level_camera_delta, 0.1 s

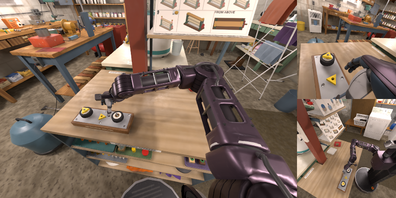R -196 352 297, -34 92 -22, -53 0 85, 66, tips 13 0 105, 20 79 106, 6 79 105, -9 34 56, -18 33 50. Base. Head -15 44. Camera 1264, 0 70 71, 100 0 0

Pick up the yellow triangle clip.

R481503502510502484501t500500500i500500500m500501500r500500499l501500500 B500500500 E500500
